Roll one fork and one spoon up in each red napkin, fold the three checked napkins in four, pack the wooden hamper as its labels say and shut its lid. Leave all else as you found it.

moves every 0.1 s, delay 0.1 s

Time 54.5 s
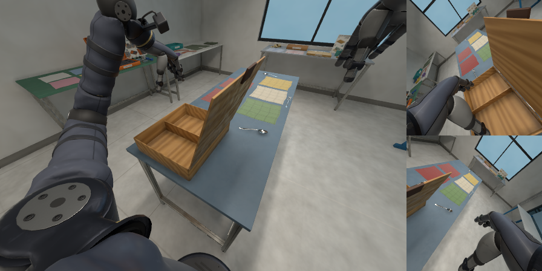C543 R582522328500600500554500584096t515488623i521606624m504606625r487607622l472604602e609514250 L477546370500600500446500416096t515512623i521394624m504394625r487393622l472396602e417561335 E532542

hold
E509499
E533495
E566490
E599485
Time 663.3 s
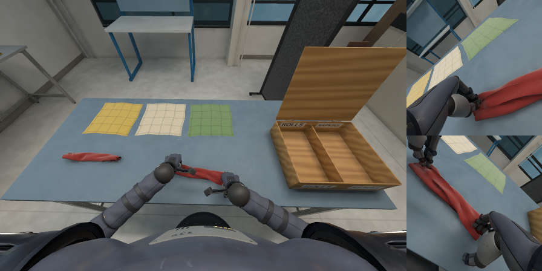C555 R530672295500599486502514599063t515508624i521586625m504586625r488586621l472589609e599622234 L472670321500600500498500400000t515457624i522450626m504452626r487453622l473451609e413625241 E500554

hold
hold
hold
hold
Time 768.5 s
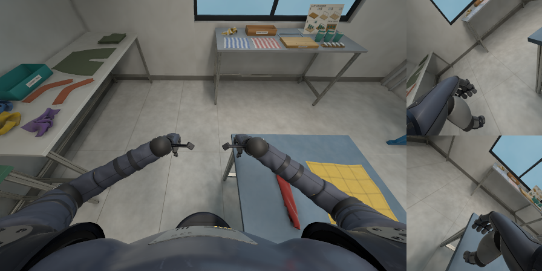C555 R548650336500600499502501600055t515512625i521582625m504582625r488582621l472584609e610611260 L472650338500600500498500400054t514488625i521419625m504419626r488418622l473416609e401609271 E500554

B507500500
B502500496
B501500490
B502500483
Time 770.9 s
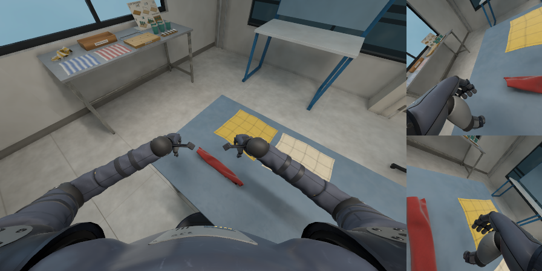C555 R548650336500600499502501600055t515512625i521582625m504582625r488582621l472584609e610611260 L472650338500600500498500400054t514488625i521419625m504419626r488418622l473416609e402609272 E500554

B512499419
B512499421
B511499424
B510499428
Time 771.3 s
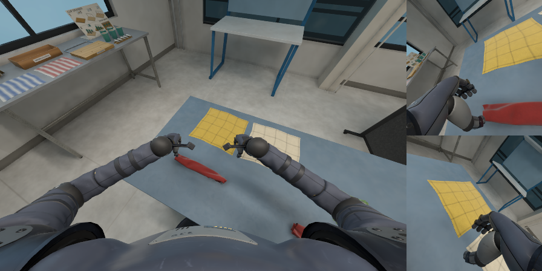C555 R548650336500600500502500600055t515512625i521582625m504582625r488582621l472584609e611611258 L472650338500600500498500400054t514488625i521419625m504419626r488418622l473416609e403609276 E500554

B510499432
B510499436
B509499440
L499500500 B508499445
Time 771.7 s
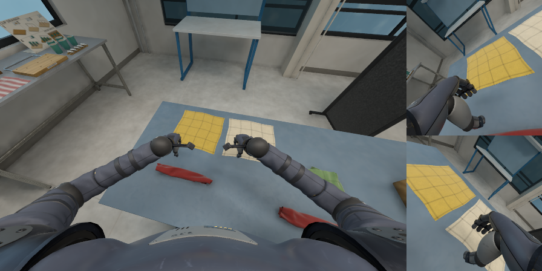C555 R548650336500600500502500600055t515512625i521582625m504582625r488582621l472584609e610611260 L472650338500600500498500400054t514488625i521419625m504419626r488418622l473416609e401609272 E500554

B507499451
B506499457
R499499500 B505499463
L499500499 B504499470
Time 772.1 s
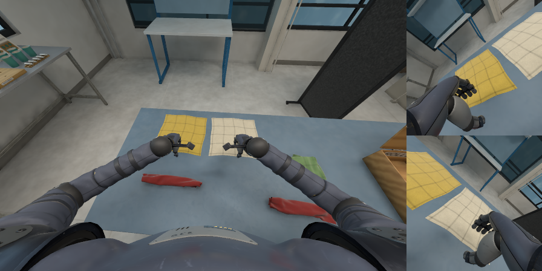C555 R548650336500600499502501600055t515512625i521582625m504582625r488582621l472584609e611611259 L472650338500600500498500400054t514488625i521419625m504419626r488418622l473416609e402609274 E500554

R499500500 B503499476
B502499483
R499500500 L499499500 B502499489
hold
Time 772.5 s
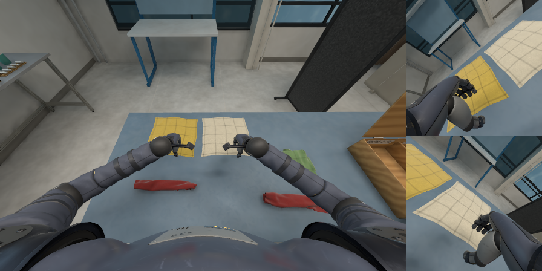C555 R548650336500600499502501600055t515512625i521582625m504582625r488582621l472584609e610611260 L472650338500600500498500400054t514488625i521419625m504419626r488418622l473416609e401609272 E500554

R499500500 L499500500
hold
hold
hold
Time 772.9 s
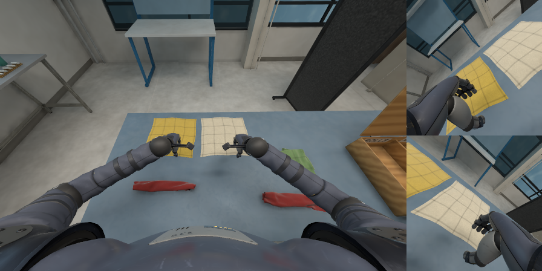C555 R548650336500600499502501600055t515512625i521582625m504582625r488582621l472584609e610611260 L471650338500600500498500400054t514488625i521419625m504419626r488418622l473416609e401609272 E500554

hold
R501500502 L502500502 B500500500
R506500513 L511500512
R512501526m500499500r500499500 L522501524t501500500
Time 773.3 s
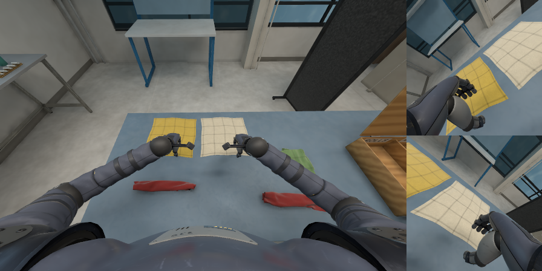C555 R548650337500600500502501600055t515512625i521582625m504582625r488582621l472584609e610611261 L472650338500600500498500400054t514488625i521419625m504419626r488418622l473416609e401609272 E500554

R516502535 L530502533
R518504539500499500500t501501500i500499500 L534503537500499500500t500499500l500501500
R519505540 L535504538
R519506540t500501500l500499500 L535506537t500499500i500501500m500501500r500501500
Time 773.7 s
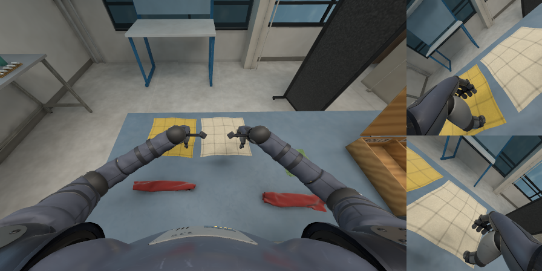C555 R555652352500600499501501600054t515512625i521581625m504581625r488582621l472584609e609609266 L485651353500600499499499400054t515488625i521419625m504419626r488418622l473417609e415612282 E500554

R518508539501499500500m500499500 L534508536e541494526
R517511538 L533510535501499500500
R516514534 L530513532
R514516530t500501500i500499500r500499500 L527516528l500501500
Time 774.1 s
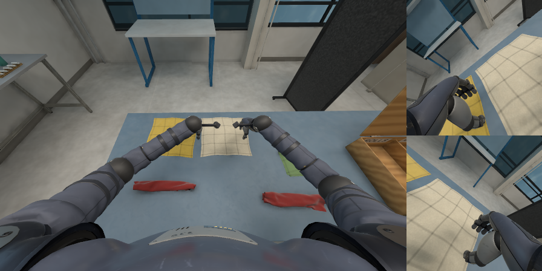C555 R563656369500600499500501600053t515513625i521581625m504580625r488581621l472583609e606607274 L500655368500600499500499400053t515487625i521420625m504420626r488419622l473417609e433610293 E500554

R512517525501499500500 L522517524501499500500t500499500
R509517520 L517517520
R507518515 L513519514
R505519511 L509519510501499500500
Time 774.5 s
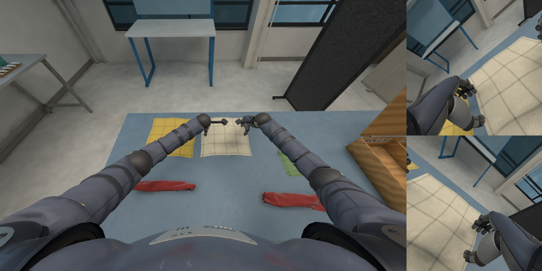C555 R567662378500600499499501600052t515514625i521580625m504580625r488581621l472583609e601606281 L508662377500600499501499400052t515487625i521420625m504420626r488419622l473418609e448607298 E500554

R503518506501499500500 L506519506e514494505
R501517502 L503518504e508492506
R501519500 L500519502e506494505
R500519500 L500520500e507496503
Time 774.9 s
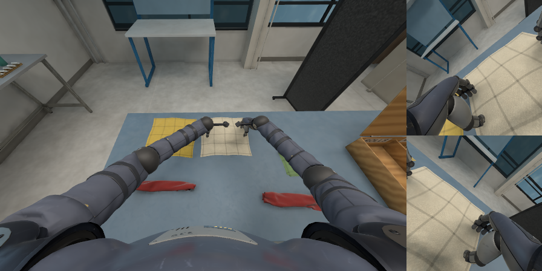C555 R569671381500600500498500600052t515514625i521580625m504580625r488581621l472583609e597607283 L511671380500600500501500400052t515487625i521420625m504420626r488419622l473418609e455604300 E500554

R499512500 L500513500e505498502
hold
hold
hold
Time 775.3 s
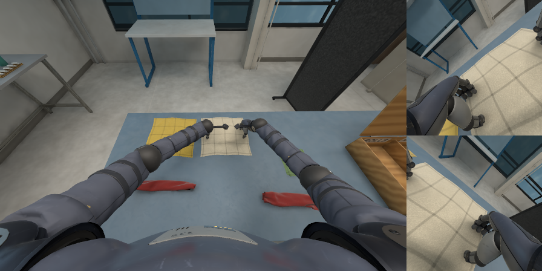C555 R569675382500600501498499600052t514513624i521580625m504580625r488581621l472583609e595608284 L512675381500600501501501400052t515486624i521420625m504420625r488419622l473418609e457602301 E500554

Rt501503500i500497500m500497500r500497500l500497500 Lt500497500i500503500m500503500r500503500l500502500
Rt501508499i500496500m500498500r500494500l500494500 Lt501492499i500504500m500502500r500506500l500505500
Rt502517498i500492499m500496499 Lt501483497i500508499m500504499r500506500l500505500
Rt502522496i499489498m500494499r500495500l501495500 Lt502478496i500511499m500506499r500505500l500505500
Rt501514498i499492499r500496500l501496500 L499503499499500500500t501487498i500508499r500504500l500504500
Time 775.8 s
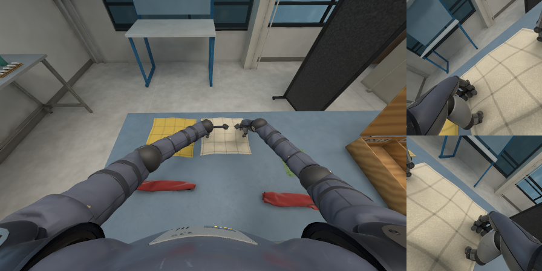C555 R569675382500600501498499600041t515521624i521575625m504577625r488576621l472578609e595608284 L512675381500600501501501400040t515479623i521424625m504422625r488424622l473422609e457602301 E500554

Rt500504500i500496500m500495500r500494500l500494500 L499502499t500497500m500505500r500506500l500506500
Rt499497502r500494500l500494500 Lt499503501i500502500m500504500r500506500l500506500
Rt499495502m500498501r500495500l500495500 Lt499505502i500501501m500502501r500505500l500505500
Ri500500501m500498501r500496500l500497500 Lt500504502i500500501
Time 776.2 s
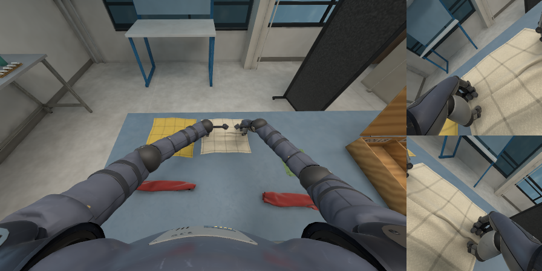C555 R569675382500600501498499600022t516532623i521568624m504571624r488568621l472570610e595608283 L511675381500600500501500400022t516468622i521432624m504430624r488432622l473430609e457602301 E500554

Rt499494501i500502501m500500501r500500501l500501500 Lt500505501i500498500m500499500r500499500l500499500
Rt499491501i500505501m500503501r500506500l500506500 Lt500507501i500495500m500497500r500494500l500494500
R501503499t500489501i500507500m500505500r500509500l500508500 Lt499509501i500494501m500495501r500492500l500492500
Rt500490501i500506500m500505500l500506500 Lt500509501i500494501
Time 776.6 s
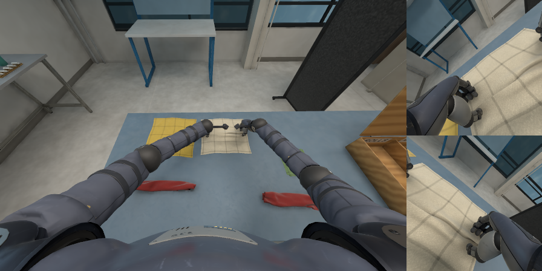C555 R569675382499600501498499600029t515526624i521570625m504571625r488570622l472572610e595608284 L511675381500600500501500400030t515474624i521429625m504429625r488429622l473427610e457602301 E500554

Rt500492501i500504500m500504500 Lt500508501m500496501
Rt500493500i500501500m500501500 Lt500506500i500496500
Rt500494500
Rt500499500i500497500m500497500r500498500l500498500 Lt500501500i500499500m500499500r500503500l500503500
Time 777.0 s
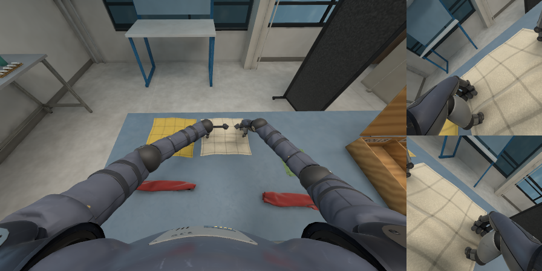C555 R569675382499600501498499600041t515519624i521575625m504575625r488575622l472577610e595608284 L512675381500600500501500400042t515482624i521425625m504426625r488425622l473423610e457602301 E500554

Rt501508500m500499500r500496500l500496500 Lt501490499i500505500m500502500r500505500l500505500
Rt501516497i500494499m500497499 Lt501481497i500509499m500504499
Rt502523495i500491498m500496499r500497500l500497500 Lt502476495i500512498m500506499
Rt501518495i500491498m500495499r500497500l500497500 Lt501482495i500510498m500506499r500503500l500503500
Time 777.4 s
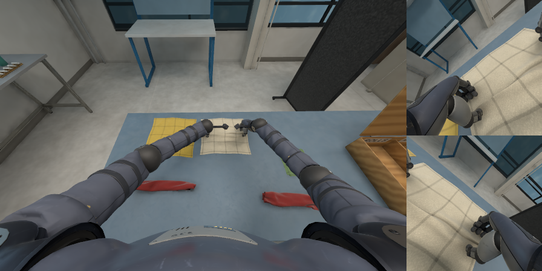C555 R569675382500600501498499600027t516530622i521570624m504572624r488571622l472573610e595608284 L511675381500600500501500400025t516470623i521431625m504428624r488430622l472428610e457602301 E500554

Ri500493499m500495500r500496500l500497500 Li500507498m500505499r500505500l500504500
Rt500505499i500495499m500496500r500496500l500496500 Lt500496499i500505499m500504500r500505500l500505500
Rt500504500i500495500m500496500r500496500l500496500 Lt500499501m500503500r500504500l500504500
Rt500504500i500496500m500497500r500496500l500496500 Lt500499500i500502500m500502500r500503500l500503500
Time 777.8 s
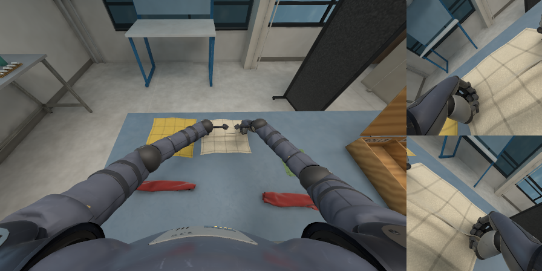C555 R569675382500600501498499600006t517543619i521562623m504566623r488567622l472569610e595608283 L511675381500600500501500400004t517456619i521439623m504435623r488434622l472432610e457602301 E500554

Rt500504499i500496499m500497500r500496500l500496500 Lt500496499i499503500m500503500r500503500l500503500
Rt500504499i500496499m500497500r500496500l500496500 Li499503500m500503500r500503500l500503500
Rt500504499i500495499m500497500 Lt500496499i500504499m500503500
Rt500505499m500497500r500498500l501498500 Lt499515505i501496502m500499502r500499500l500499500
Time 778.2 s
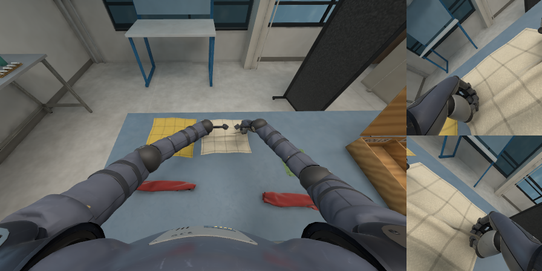C555 R569675382500600501498499600001t517546619i521560623m504563623r488562622l472564610e595608283 L511675381500600500501500400000t516454619i520442623m504439623r488438622l472436610e457602301 E500554

Ri499494499m500497500r500498500l501498500 Lt499509504m500497502r500501500l500501500
Rt500506498m500496500r500498500 L500501500t500500501i500500501m500499501r500502500l500502500
Rt500507497i500493498m500496499r500498500l500498500 Lt499505502i500496501m500498501r500503500l500503500
Rt501508497i500492498m500496499r500498500l500498500 Lt500497500i500501500m500501500r500503500l500503500
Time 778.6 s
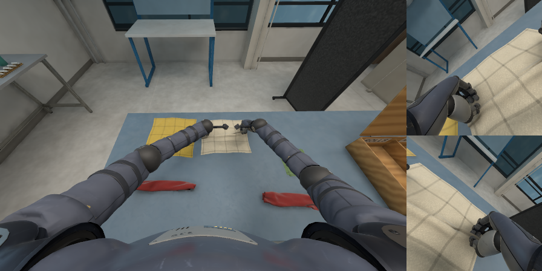C555 R569675382500600501498499600000t517545620i520560624m504560624r488559622l473561610e595608283 L511675381500600500501500400005t516460622i521441624m504439624r488440622l472438610e457602301 E500554

Lt501490497i500505499m500503500
Lt502484494i499507498m500505499
Rt500509497i500492497m500496499r500499500l500499500 Li499507498r500502500l500502500
Lt501491496m500503499
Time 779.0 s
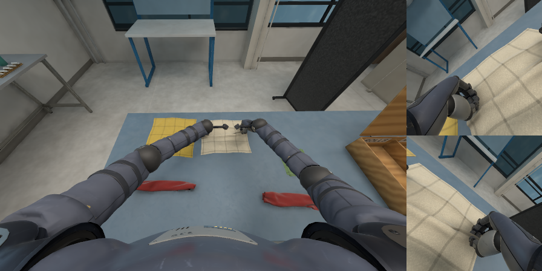C555 R569675382500600501498499600000t517545620i521559625m504560624r488558622l473559610e595608283 L511675381500600500501500400000t516453620i521444624m504443624r488443622l472441610e457602301 E500554

Ri500491497r500498500l500499500 Lt499511504i501498502m500500502r500499500l501500500
Rt500510496m501495498l500499500 Lt500507503i500498501m500498502r500501500l501501500
Lt501497499i500503499m500501500r500502500l500502500
Ri499490497l500499500 Lt500502501i500499501m500499501
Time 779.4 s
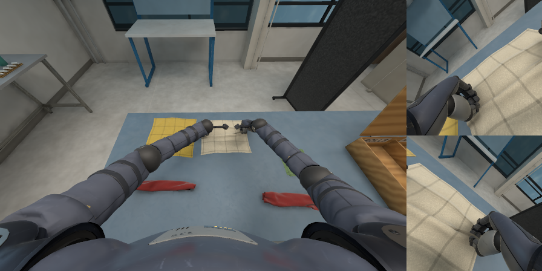C555 R569675382500600501498499600000t517545621i521559625m504559625r488556622l473558610e595608283 L511675381500600500501500400001t515459623i521444624m504443625r488444622l473442610e457602301 E500554

Rt500510496 Lt500498499i500501500m500501500r500503500l500502500
Lt499502502i500501501m500503501r500506500l500506500
Li500502501
Lt500500502i500502501m500504501r500506499l500506499
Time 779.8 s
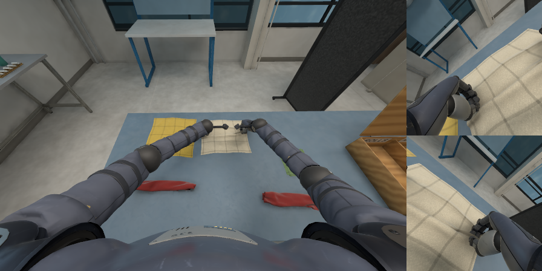C555 R569675382500600501498499600000t517545621i521559625m504559624r488556622l473557610e595608283 L512675381500600500501500400000t515458623i521445625m504446625r487449622l472447610e457602301 E500554

Rr500499500 Lt500497501i500504500m500504500
Lt500495500i500505500m500505500r500502500
Lt500495500i500506499m500505500
Rl500499500 Li500504499m500501499
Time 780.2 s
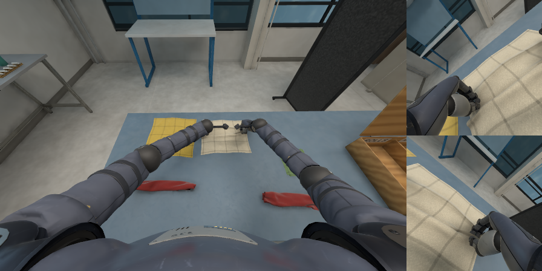C555 R569675382499600501498499600000t517545621i521559625m504559624r488555622l473557610e595608284 L512674381500600500501500400000t515458625i521448626m504450626r487453622l472451609e457602301 E500554

Lt501487496i500508497m500504498
Lt502478492i499513495m500506497
Lt503474489i498515494m501508497
hold
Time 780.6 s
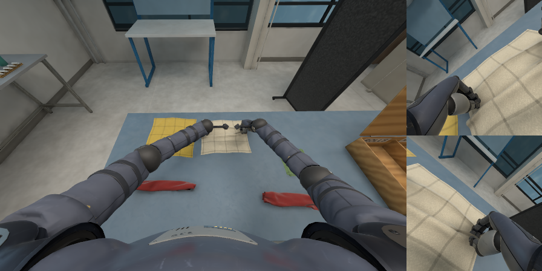C555 R569675382499600501498499600000t517545621i521559625m504559624r488555622l472556610e595608284 L512675381500600500501500400000t514455625i522449626m504452625r487453622l472451609e457602301 E500554

hold
R501501500 L499501501
R501499500t500510496 L499500501t503477491e497497503
R501498500t500509497 L499498501t503478491i502515494e496495504
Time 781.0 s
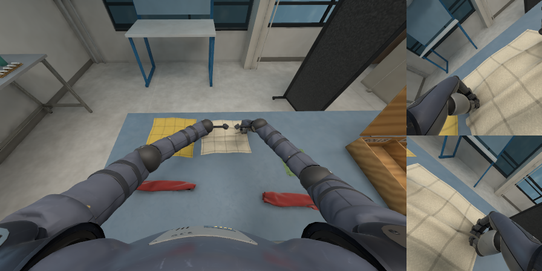C555 R569674382500600501498499600000t517545621i521559625m504559624r488555622l472556610e595608283 L512674381500600500501500400000t514455625i518447626m505452626r487453622l472451609e457602301 E500554

Ri499491497m500496499 Le497496503
R500498500t500508497 Lt503479492
Rm500495499 Li498514495m499506497
Ri500490497r500499500l500499500 L500499500
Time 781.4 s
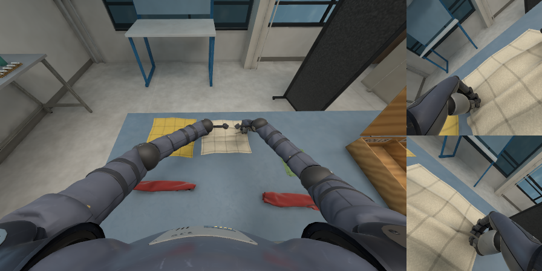C555 R569674381500600500498500600000t517546621i520560625m504559625r488555622l472556610e596608283 L511674380500600500501500400000t515454625i522448626m505452626r487453622l472451609e456601302 E500554

hold
Lt501503500i499502499m501497500r500496500l501496500
Li500502499
hold
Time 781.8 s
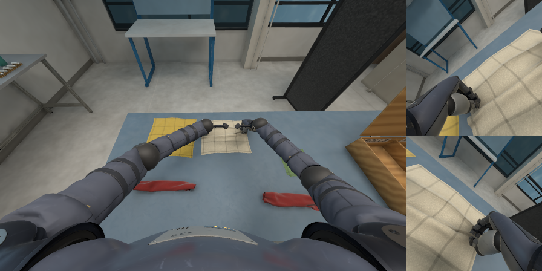C555 R569674381500600500498500600000t517545622i521559626m504558625r488554622l472556610e596608283 L511674380500600500501500400000t514456625i521447626m503452625r488451622l473449609e456601302 E500554

Lt501495498i500505498m500500499
Lt501490496i499507497m500501499
Lt501488496i499508497m500502499
Lt502487495i499509497
hold
Lt501491497i498508497
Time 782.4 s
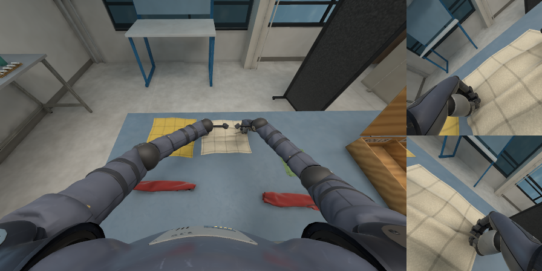C555 R569674381500600500498500600000t517545622i521559626m504558625r488554622l472555610e596608283 L511674381500600500501500400000t515455624i522448626m504451625r487449622l473447609e456601302 E500554

Lt501493497i498507497m500502499
hold
Lt502491497
Lt502488496i499509497m501502499
hold
R500500500499500499500 L500499500t502490496i499508497
R500501501496500499500 L500497499t502496498i500504498m500499500r500497500l499497500
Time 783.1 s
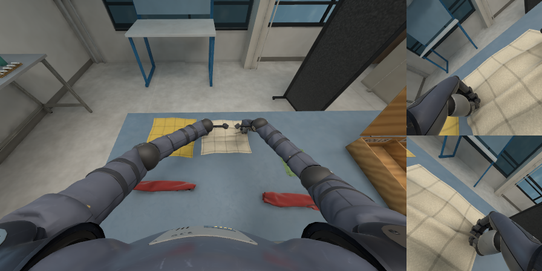C555 R569674381500600500498500600000t517545622i521559626m504558625r488554622l472555610e596608283 L511674381500600500501500400000t514455624i521448626m504451625r487449622l473447609e456601302 E500554

R500502500493500500500t500508497m500496498 L499495500t501503500i500499499m500496500r500495500l500495500
R499501497490500500500t499501499i500495498m500499499r499503500l500503500 L499495500t501515500i500488500m500484502r500490500l500488500
R499501494490500500500t499491502i500501500m500503500r499508500l500506500 L500494500t500507501i500496500m500494501r500496500l500496500
R500501492494500500500t498478503i500512500m500513500r500517500l500515500 L501492499t500512500i500490500m500490500r500491500l500491500
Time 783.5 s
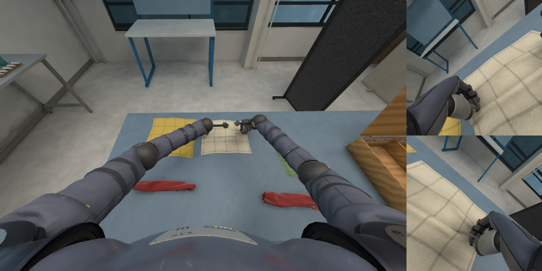C555 R569674380500599489498511599000t517544622i521559625m504558625r487555622l472557610e594606286 L511672380500600500501500400007t515463624i521441626m504441626r487442622l472439609e455601302 E500554

R501500490t499486502i500506500m500505500r500508500l500507500e508499496 L500492500t500505500i500497500m500497499r500495500l500496500
R501500490501500500500t499485501i500514500m500511500r500510500l501509500 L500492500t500512500i500489500m500489500r500488500l500489500
R501500492t500486500i500518500m500515500r500512500l501513500 L500493500t500504500i500497500m500497500r500496500l500497500
Ri500519499m500513500 L500495500t500510500i500491500m500491500r500491500l500491500
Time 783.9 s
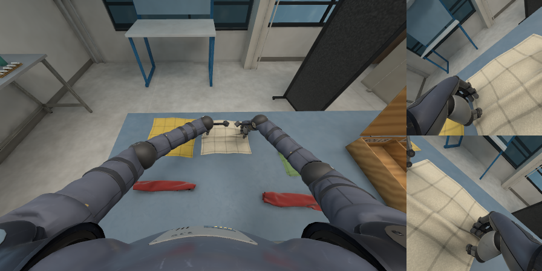C555 R569674377500599487498513599030t515524624i521569625m504570625r487570622l473570610e596606286 L511668380500600500501500400026t515473624i521433626m504433626r487432622l472430609e453600303 E500554

Ri500514499m500509500l500508499 L500496500t500512500i500488500m500488500r500488500l501490500
R499502500t500498500i500508500m500505500
Ri500503500 Ll500494500
Ri500501501
